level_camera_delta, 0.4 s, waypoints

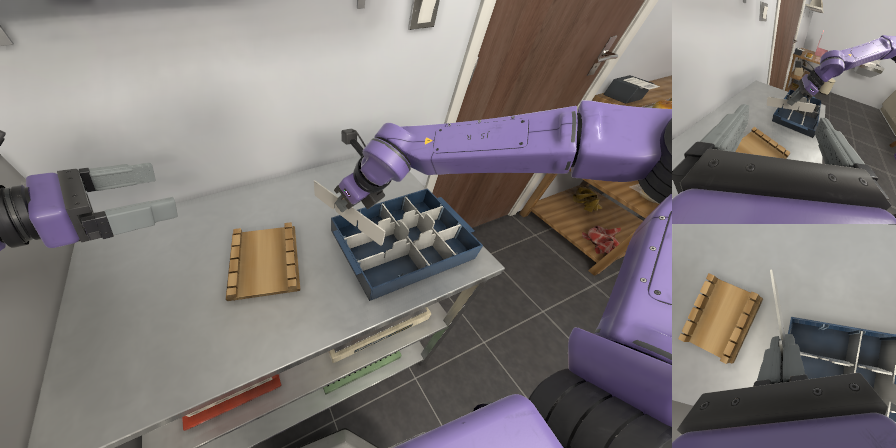R 19 443 466, -34 87 35, 73 1 68, 7. L -258 267 308, 75 25 61, 63 -3 -77, 94. Base. Camera 605, 0 74 67, 100 0 0

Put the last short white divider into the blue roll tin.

R575513489500536499493 L500500500500500500500 B500500500
